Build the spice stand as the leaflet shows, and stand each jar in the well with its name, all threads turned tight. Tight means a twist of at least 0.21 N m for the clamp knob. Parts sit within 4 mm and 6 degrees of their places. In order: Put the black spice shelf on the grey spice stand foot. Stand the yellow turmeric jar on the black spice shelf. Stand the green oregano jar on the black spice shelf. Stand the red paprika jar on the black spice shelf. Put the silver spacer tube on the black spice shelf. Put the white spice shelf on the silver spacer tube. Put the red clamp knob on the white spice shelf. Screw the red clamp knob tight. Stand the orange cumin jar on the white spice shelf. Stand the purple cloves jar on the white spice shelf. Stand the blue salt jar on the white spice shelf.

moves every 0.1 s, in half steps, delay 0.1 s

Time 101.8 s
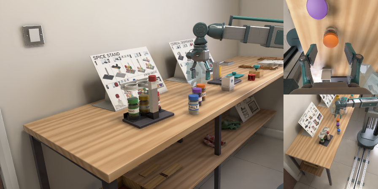C517 R567574549500600500427500568066e591521544

R500560500
R500558500
R500544500500500500460
R500524500500500500460
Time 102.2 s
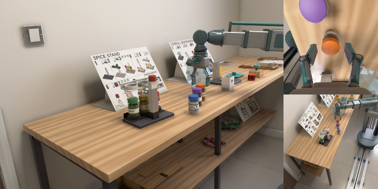C517 R567584549500600500427500568066e591529544

R500512500500500500460
R500504500500500500460
R500502500500500500460
R500502500500500500490
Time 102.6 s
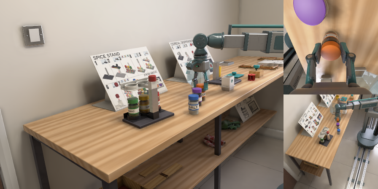C517 R567587549500600500427500568044e591532544

R500502500500500500490
R500502500500500500490
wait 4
R500488500
R500470500
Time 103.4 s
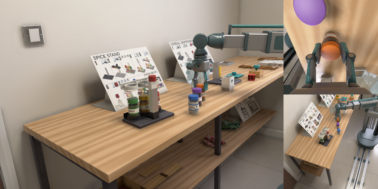C517 R567587549500600500427500568044e591532544

R498438498
R492410492
R471390481
R448384467
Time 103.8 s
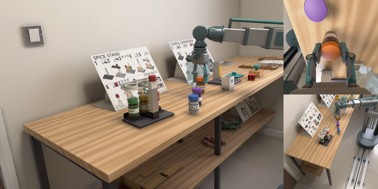C517 R566575548500600500427500568044e590524544

R423396450
R405412439
R392428431
R388436428
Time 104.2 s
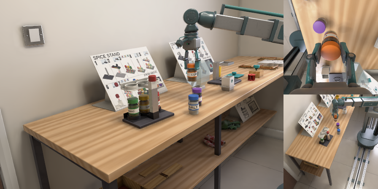C517 R552557539501600500427500568044e578508538

R386440426
R386440426
R386440426
R386440426
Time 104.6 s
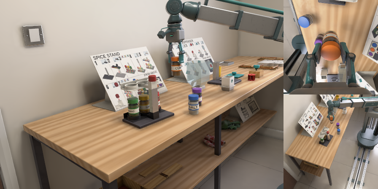C517 R531546526501600500427500568044e558497527

R386440426
R386442426
R388444426
R394450431
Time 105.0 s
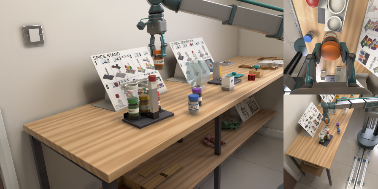C517 R511536512501600500427500568044e537487515

R413478442
R434510457
R461534474
R481536487
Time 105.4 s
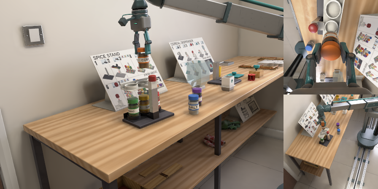C517 R496533503501600500427500568044e521483505

R496524496
hold
hold
hold
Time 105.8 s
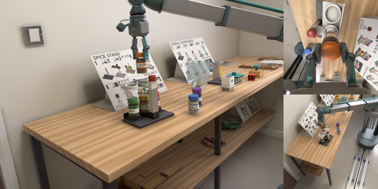C517 R495537502500600500427500568044e519487504

R500510500
R500522500
R500540500500500502500
R500548500
R500546500
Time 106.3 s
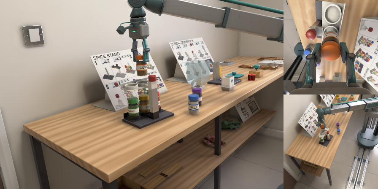C517 R495541502500600500427500568044e519490504

R500538500
R500528500
R500522500
R500514500
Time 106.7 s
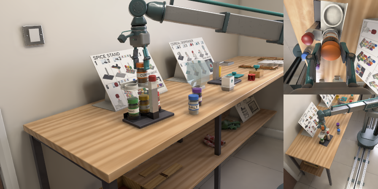C517 R495548502500600500427500568044e519497504

hold
hold
hold
R502500500500500500513
hold
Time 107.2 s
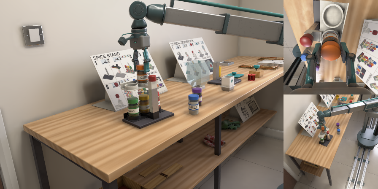C517 R495550502500600500427500568044e519499504

hold
R500500500
hold
hold
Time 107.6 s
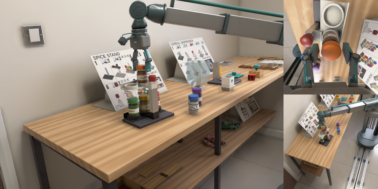C517 R495550502499600500427500568057e520499504

R500498500
R500486500
R500472500
R502458502
R506456506500500500509
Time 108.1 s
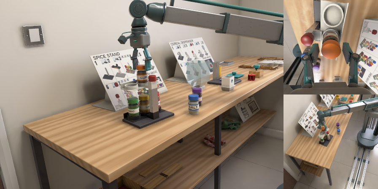C517 R495548502500600500427500568057e519497504

R523476523
R542506542
R567536565
R586552580
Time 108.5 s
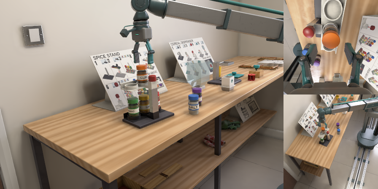C517 R498543505499600500427500568066e523493507

R604562585
R614564578
R622566566
R629566552
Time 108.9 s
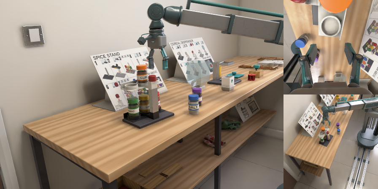C517 R515554519499600500427500568066e540502520

R634566539
R636564529
R629560521
R615554516500502498500
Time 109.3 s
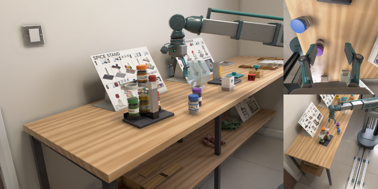C517 R539565527499600500427499568066e564513527

R587540510
R558526505
R530514502
hold
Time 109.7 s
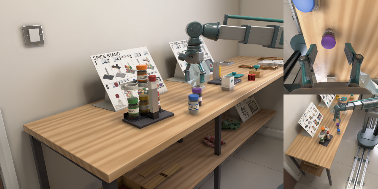C517 R556573530500600500427500569066e581520528

hold
hold
R500510500
R500524500
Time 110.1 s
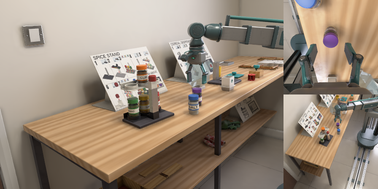C517 R558574530500600500427500569066e582521529

R500546500
R500560500
R500558500
R500544500500498500460
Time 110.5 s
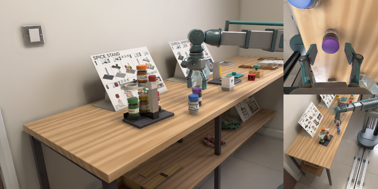C517 R558582530500600500427500569066e582527529

R500524500500498500460
R500512500500500500460
R500504500500500500460
R500502500500500500460
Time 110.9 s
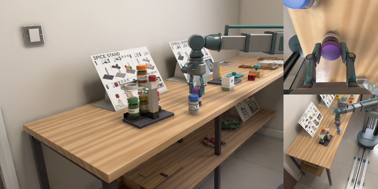C517 R558587530500600500427500568044e582532529

R500502500500500500490
R500502500500500500490
R500502500500500500490
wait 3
R500488500
R500470500
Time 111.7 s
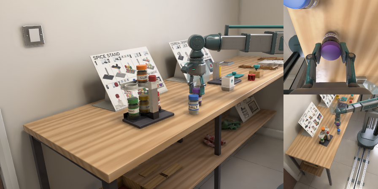C517 R558587530500600500427500568043e582532529

R500436500
R502408500
R500380500
R498364498
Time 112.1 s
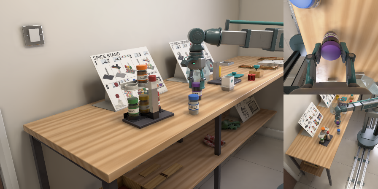C517 R558578530500600500427500568043e582524529

R486356493
R469360484
R440378469
R414398456
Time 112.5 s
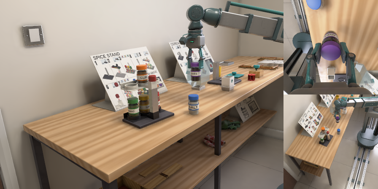C517 R555553529500600500427500568043e580503528

R391420445
R379438440
R375448436
R375450436
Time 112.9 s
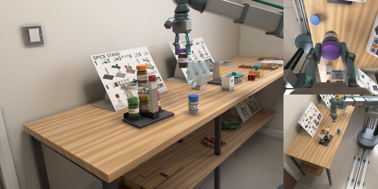C517 R538537520501600500427500568043e561488520

R375450436
R375450438
R373452436
R375452436
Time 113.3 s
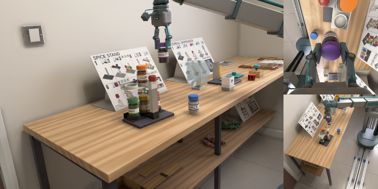C517 R516528508501600500427500568043e539480510

R377454438
R383462440
R401488451
R424518462
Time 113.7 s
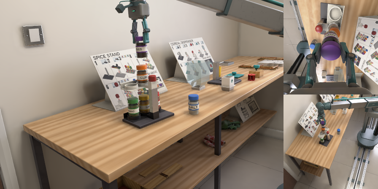C517 R493520497501600500427500568043e517471500

R457536478
R481536489
R496524498
hold
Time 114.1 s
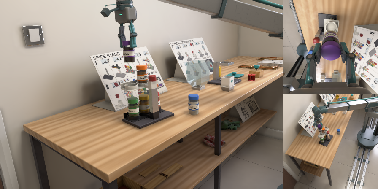C517 R483525492501600500427500568043e507475495

hold
hold
R500510500
R500526500
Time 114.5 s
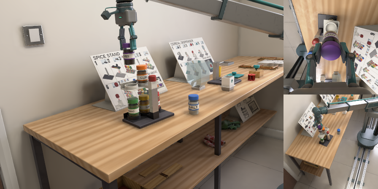C517 R483526492500600500427500568043e507476495

R500554500
R500574502
R500586502
R500582500
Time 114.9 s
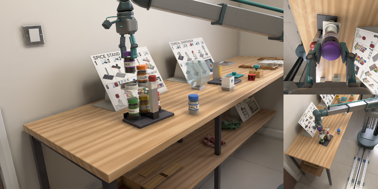C517 R483536492500600500427500568043e507484495

R500566500
R500546500
R500532500
R500524500
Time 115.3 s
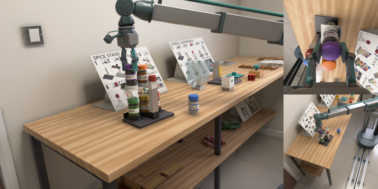C517 R483547492500600500427500568043e507495496

R500516500
hold
hold
hold
R500500500498500500513
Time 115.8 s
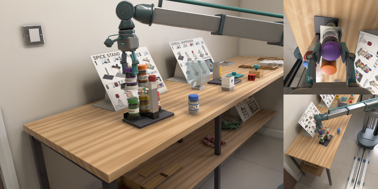C517 R483550492500600500427500568043e507498496

hold
hold
hold
hold
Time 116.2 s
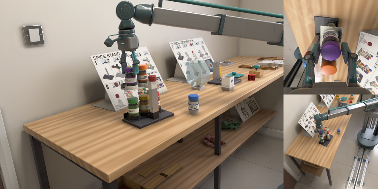C517 R483550492500600499427501568056e507498496

hold
R500492500
R500478500
R502458500
R502436500
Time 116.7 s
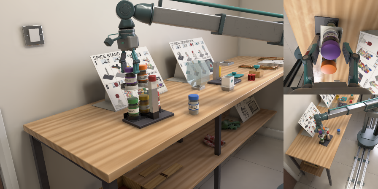C517 R483549492500600499427501568057e507497496

R518436503
R548450508
R587476514502500500509
R617500520
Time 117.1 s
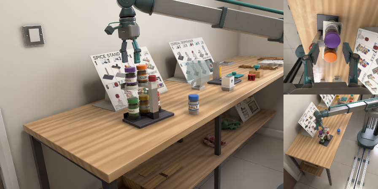C517 R486538493500600499427501568057e510488496

R637512523
R647518525
R649518524
R649518524
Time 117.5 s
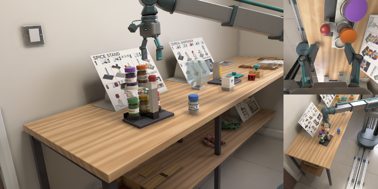C517 R509539497500600500427500568066e533489500

R645526525
R641540523
R621568520
R591600515
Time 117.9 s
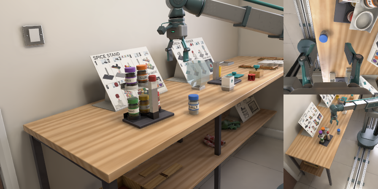C517 R535544501500600500427500568066e559494504

R557622509
R526626505
R510606501
R502576500
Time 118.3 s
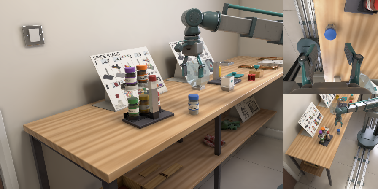C517 R548563503500600500427500568066e572512506

R500544500
R500520500
hold
hold
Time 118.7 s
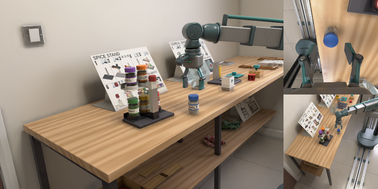C517 R548574503500600500427500568066e573521506

R500500500
hold
R500506500
R500516500
R500534500
R500554500
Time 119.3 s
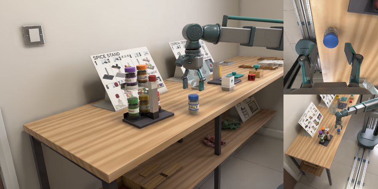C517 R548575503500600500427500568066e573522506

R500560500
R500552500
R500534500500500500460
R500518500500500500460
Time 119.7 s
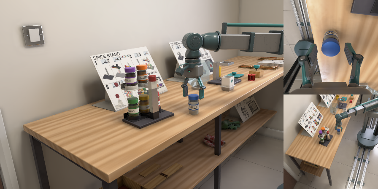C517 R548585503500600500427500568066e573530506

R500508500500500500460
R500502500500500500460
R500502500500500500460
R500500500500500500490
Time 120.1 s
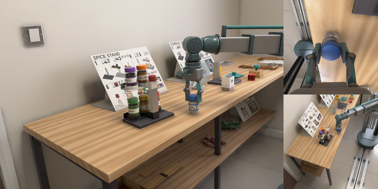C517 R548587503500600500427500568044e573532506

R500500500500500500490
R500500500500500500490
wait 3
R500488500
R500470500
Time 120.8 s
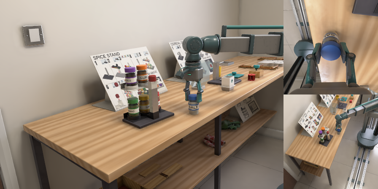C517 R548587503500600500427500568044e573532506

R500438500
R498410500
R486384503
R470370506
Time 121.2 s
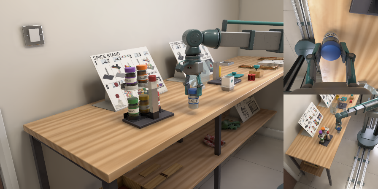C517 R548578503500600500427500568044e573524506

R448370511
R427378516
R407390519
R395400521
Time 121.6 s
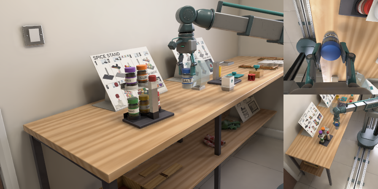C517 R540555505500600500427500568044e564504507

R389406522
R389410522
R395416519
R409426519
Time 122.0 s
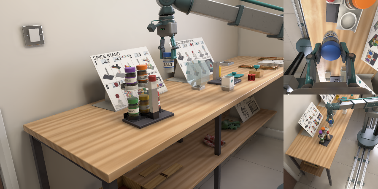C517 R521538509501600500427501568044e545488510

R431446514
R454464508
R478480503
hold
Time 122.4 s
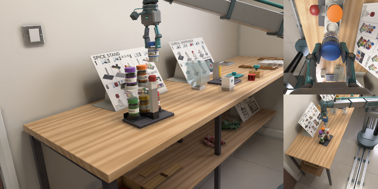C517 R507527511501600500427501568044e531478513

hold
R500500500
hold
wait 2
R500510500
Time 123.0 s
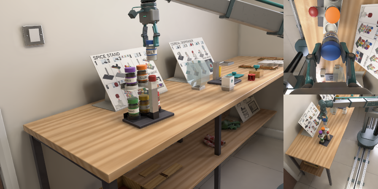C517 R506526511500600500427500568044e530477513

R502526500498500500500
R502554500
R502574500
R500586500
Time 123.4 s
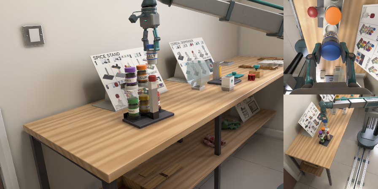C517 R506532511500600499427501568044e530481513

R500582500
R500566500
R500546500
R500532500
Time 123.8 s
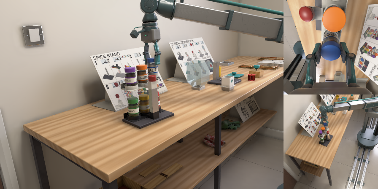C517 R506546511500600499427501568044e530494513

R500524500
R500514500
hold
hold
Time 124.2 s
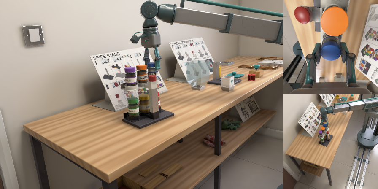C517 R506550511500600499427501568044e531499513

hold
R500500500500500500513
hold
hold
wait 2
